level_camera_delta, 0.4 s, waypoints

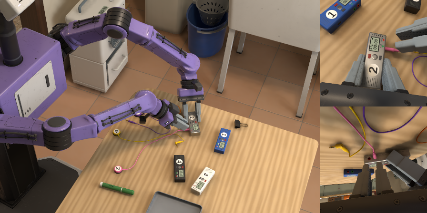R 117 1480 1292, 69 72 12, -17 -1 99, 14. L 154 1510 1345, 10 77 -63, -99 0 -15, 37. Camera 1530, 1 73 68, 100 -2 0

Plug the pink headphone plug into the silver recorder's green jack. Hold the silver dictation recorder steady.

R472491459498484508504 L505495498500520501463
